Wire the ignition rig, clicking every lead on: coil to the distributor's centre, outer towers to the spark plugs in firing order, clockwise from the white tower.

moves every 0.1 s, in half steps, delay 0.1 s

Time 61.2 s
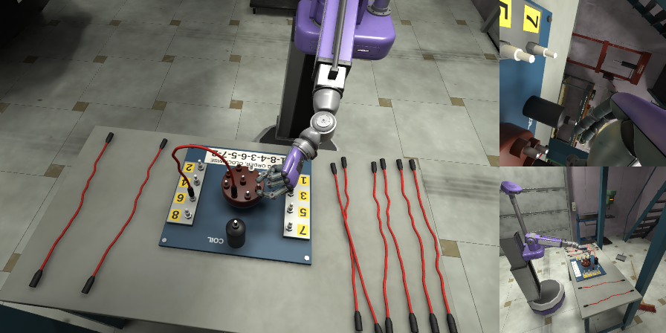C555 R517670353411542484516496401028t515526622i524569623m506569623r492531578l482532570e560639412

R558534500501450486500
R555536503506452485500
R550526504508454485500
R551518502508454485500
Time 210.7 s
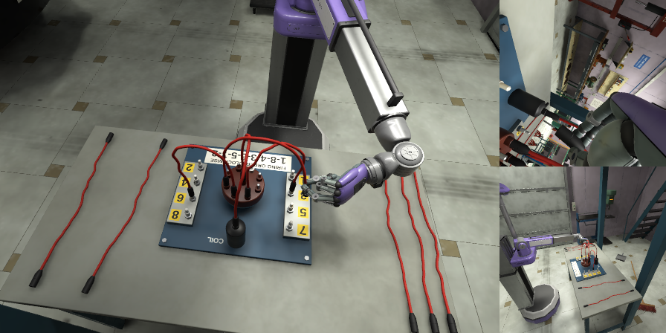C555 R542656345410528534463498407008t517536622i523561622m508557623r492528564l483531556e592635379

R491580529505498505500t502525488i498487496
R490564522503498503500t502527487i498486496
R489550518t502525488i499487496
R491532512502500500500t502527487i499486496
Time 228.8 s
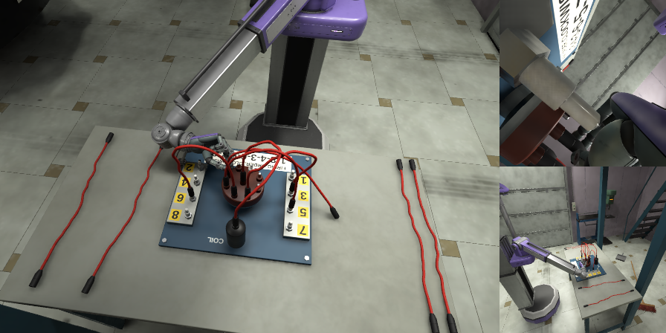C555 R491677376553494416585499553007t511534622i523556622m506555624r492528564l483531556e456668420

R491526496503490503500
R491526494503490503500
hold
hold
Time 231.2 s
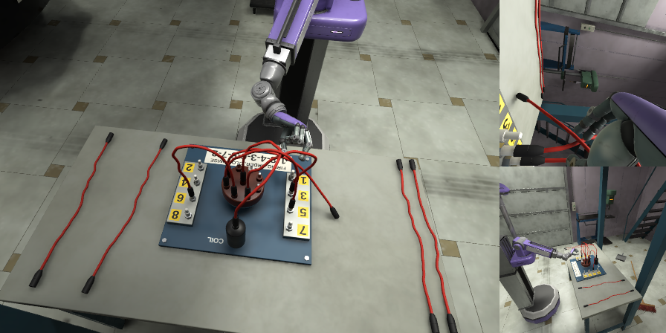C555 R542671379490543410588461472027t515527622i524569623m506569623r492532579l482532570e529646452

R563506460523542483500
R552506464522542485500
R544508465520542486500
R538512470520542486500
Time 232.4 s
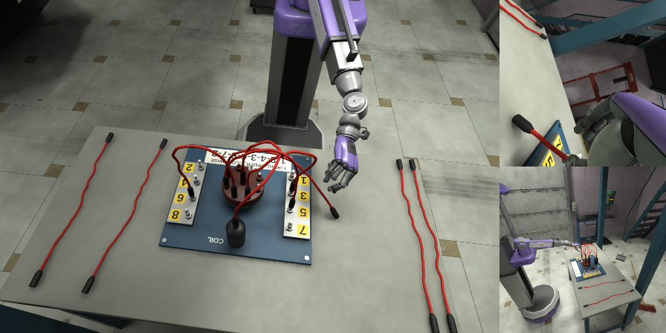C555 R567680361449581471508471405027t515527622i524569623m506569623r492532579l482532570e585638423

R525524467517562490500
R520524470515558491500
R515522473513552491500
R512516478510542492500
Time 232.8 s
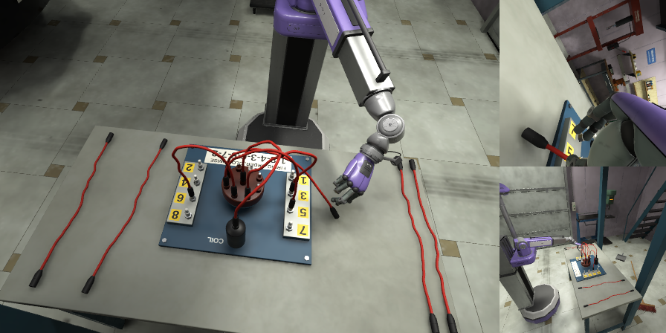C555 R572686355450587503464483408027t515527622i524569623m506569623r492532579l482532570e599639402

R508510485509530496500
R504506493507518498500
R500502498502508499500
hold
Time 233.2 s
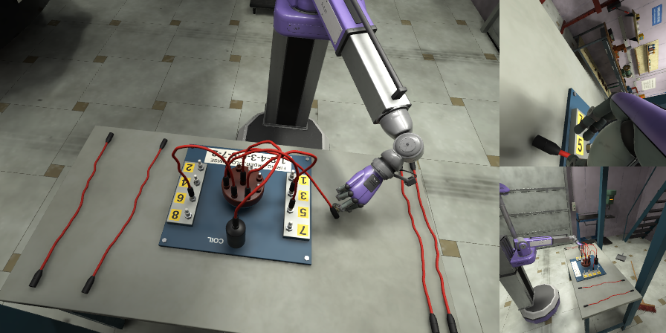C555 R574688353455588517447489416027t515527622i524569623m506569623r492532579l482532570e602640393

hold
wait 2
R496498501
hold
hold
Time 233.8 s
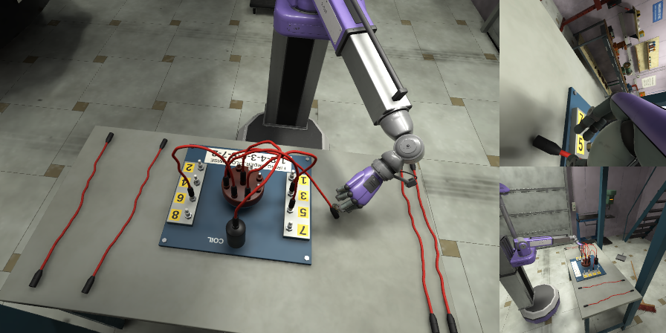C555 R574689353455588518446490416027t515527622i524569623m506569623r492532579l482532570e602640393

hold
R504520501504496509500
R506542500508492516500
R500548500507492512500
R491542504
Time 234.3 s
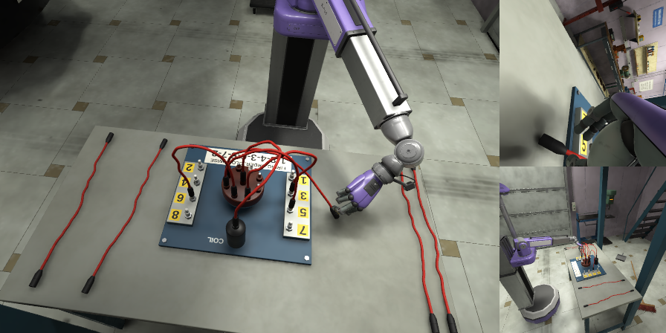C555 R575693353450584519449489415027t515527622i524569623m506569623r492532579l482532570e604645392

R486528507
R488518505
R493508504
hold
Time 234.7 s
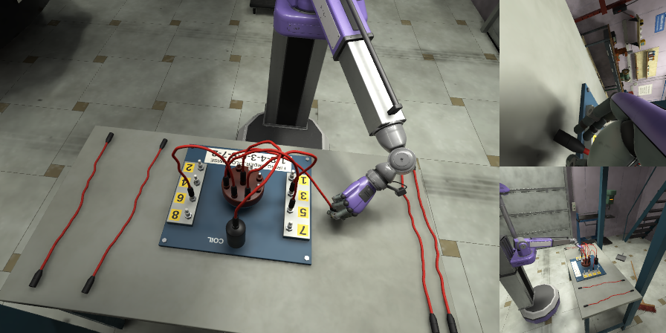C555 R573700353448583519451489414027t515527622i524569623m506569623r492532579l482532570e603652392

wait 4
R500496502
hold
hold
hold
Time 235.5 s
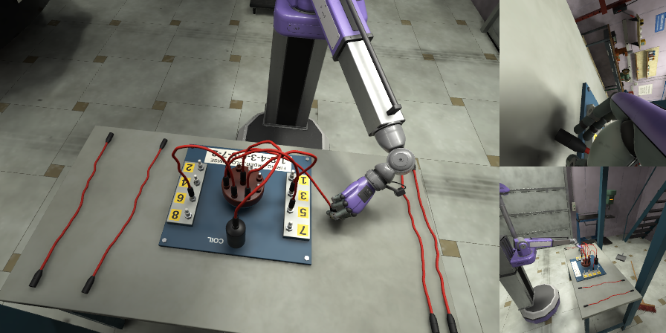C555 R573700353448583519451489414027t515527622i524569623m506569623r492532579l482532570e603652393

Rt500503500i500497500m500497500
Rt500505500i500495500m500496500
Rm500496500
Rt500504500i500495500m500496500
Rt500504500i500495499m500496500
Rt500504500m500496500
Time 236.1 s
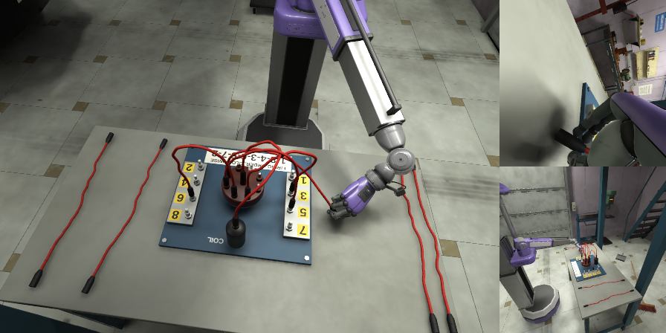C555 R573700353448583519451489414018t515531622i524564623m506564623r492532579l482532570e603652393

Rt500504500i500497499m500496500
Rt500499500i500503501m500496501
Rm500496500
Rt501507498i499501500m500498499
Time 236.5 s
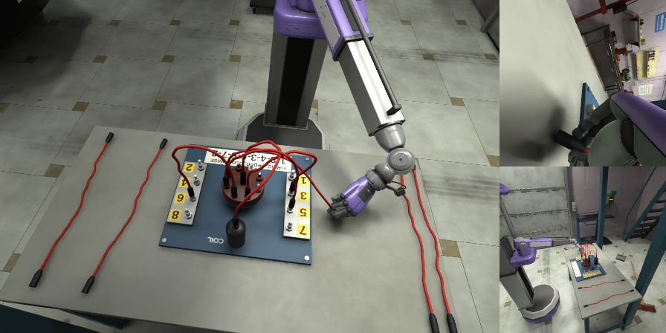C555 R573700353448583519451489414013t515533623i524562622m506560623r492532579l482532570e603652393

Rt502519493i498493498m500494496r500499496l501500497
Rt503524490i498490497m499493495l501499496
Rt501516493i499493498m499492496r500499496
Rt502518492i499492498m499491496r500499496l501499496
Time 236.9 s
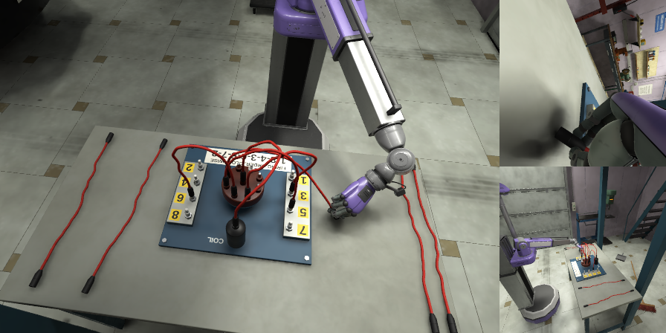C555 R573700353448583519451489414009t515537621i523563623m506559622r492531576l483532568e603652393

Rr500499496l502499496
Ri499491498r500499496
Rr500499496l501500496
hold
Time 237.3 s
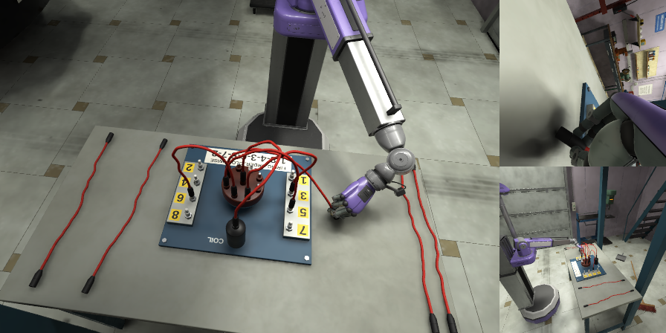C555 R573700353448583519451489414009t515537621i523563623m506559622r492530571l484531561e603652393

Rr500499496l500500497
R498486501r500499496l500500497
R497466503
R493442504r500500496l500500498
R486422505501498502500
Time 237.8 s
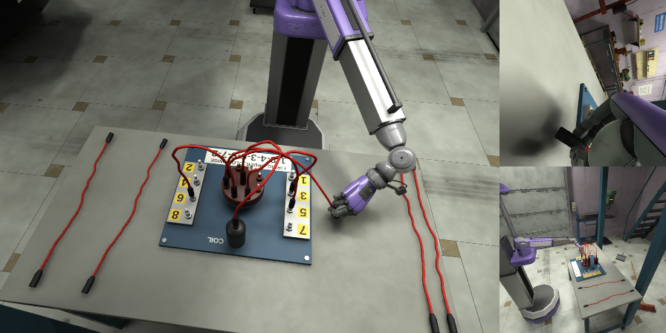C555 R572696354448583519451489414009t515537621i523563623m506559622r492529567l483531558e602646393

R483406502501496504500
R482396498500496506500t502519492i499490498m500490496r500500497
R483390494500494508500
R483388492501492511500t503521491i499489497m500489495
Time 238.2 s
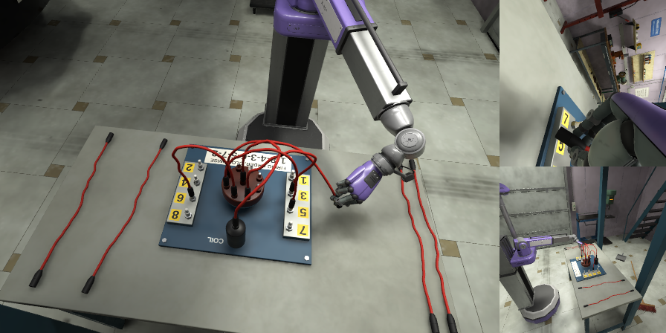C555 R569676353445581518454488412009t515537621i524563623m506559622r492529565l483531557e600629394

R483386494501492511500t503524489i498487496m499487494
R483386494501494511500t503527487i498486496m499486493
R481388493500494510500
R482388491500492510500
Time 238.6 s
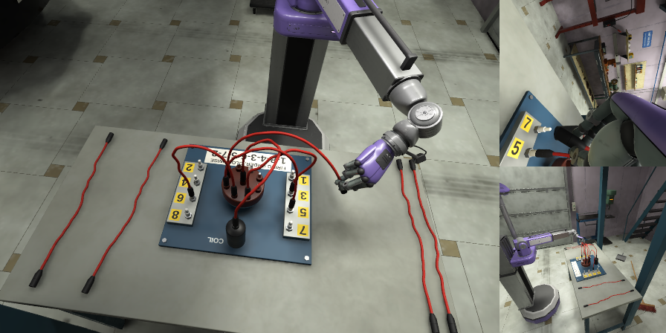C555 R566652351438577516459486410008t515538621i524562623m506559622r492529564l483530557e598611394

R481390493501492513500
R479388493503492513500
R476388490503492513500
R470390488504490516500
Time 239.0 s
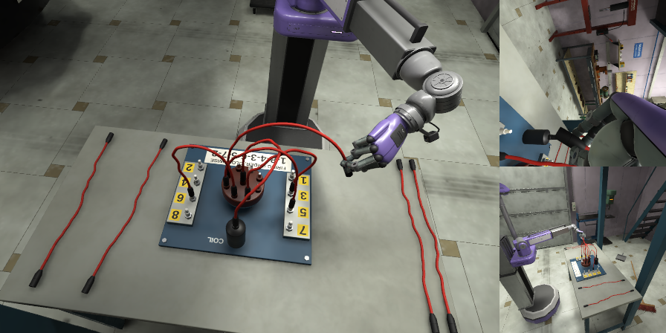C555 R562631349432572513465484408008t515538621i524562623m506559623r492529564l483530557e597598394

R463428485507486522500
R456494479510482527500
R454554476512480526500
R461590482511484521500
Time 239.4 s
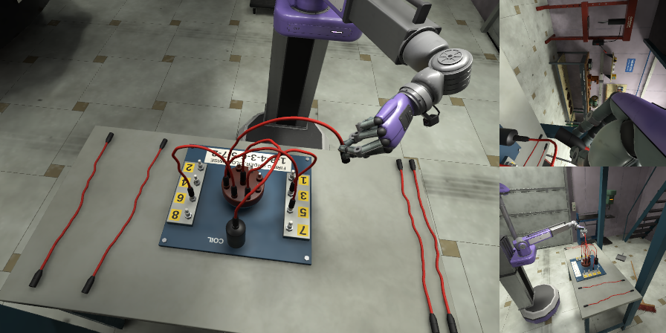C555 R555617345421561509477485404008t515538621i524562623m506559623r492529564l483530557e593590392

R470606488511488515500
R475610492509490513500
R475612494508490510500
R475610494508490510500
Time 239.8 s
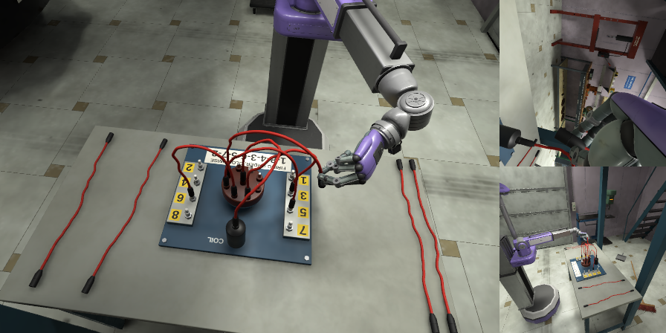C555 R547641341412548505489491401008t515538621i524562623m506559623r492529564l483530557e587617391

R475608494508490510500
R477604492508490508500
R479592495509492506500
R480580497507494506500
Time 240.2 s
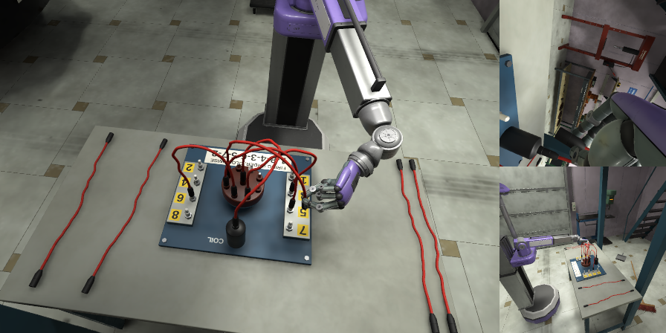C555 R543661339409542502496496400008t515538621i524562623m506559622r492529564l483530557e584634390

R482564500505496503500
R485548501
R489530503500498500500
R493512502
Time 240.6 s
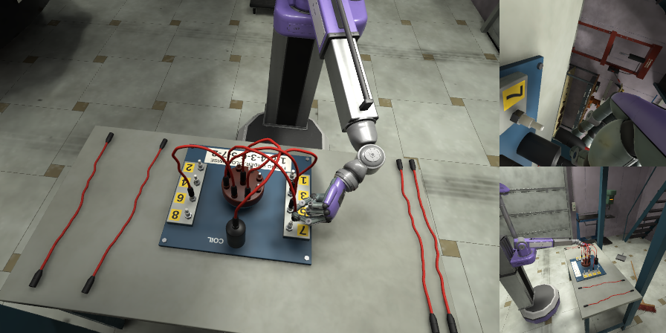C555 R539676338408538501499500400008t515538621i524562623m506559622r492529564l483530557e581647389

hold
hold
R497504503
R497508505
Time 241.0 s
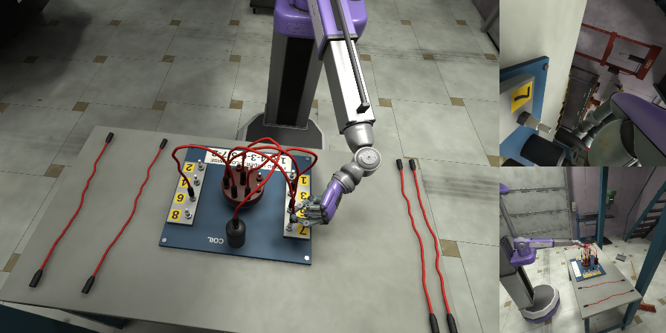C555 R538679338408538500500500400008t515538621i524562623m506559622r492529564l483530557e580649390

R497508505
R497508503
R498508501
R498508501
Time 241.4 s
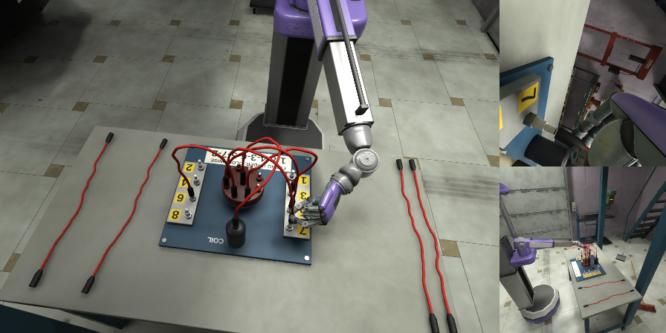C555 R538681338408538500500500400008t515538621i524562623m506559622r492529564l483530557e580650390

R499506504
hold
hold
hold
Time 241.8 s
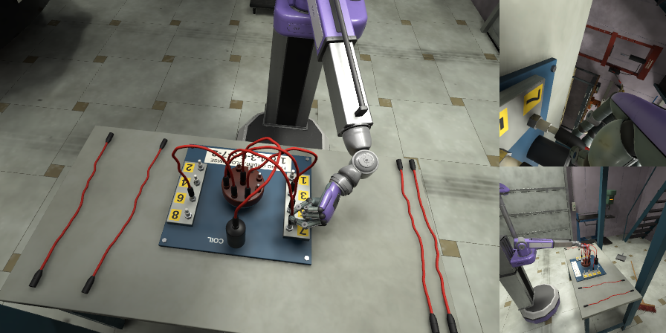C555 R538682338408538500500500400008t515538621i524562623m506559622r492529564l483530557e580652390

R500504500503498505500t507539474i496478492m499478488r499501499l501501502
R502512499506498510500t511549458i494469486m498470481
R502518499t511550456i494468485m498470480l501500501
R500524500m499470480r500500498
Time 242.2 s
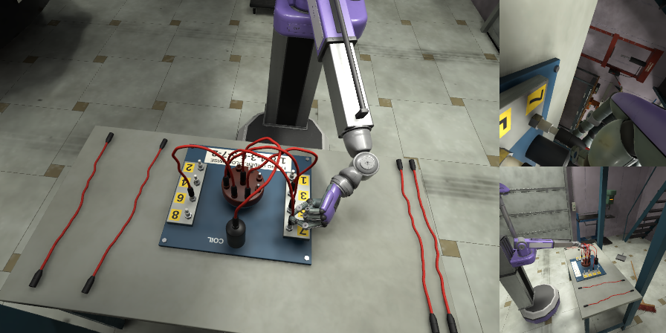C555 R539683338406534500500502400006t515539621i524561623m505559622r492529565l483531557e581653389

R496524501t511550456i494468485m498469479
R495526503500498500500t512550455i494468485m498468479
R497528505502490499500
R496530507502484499500
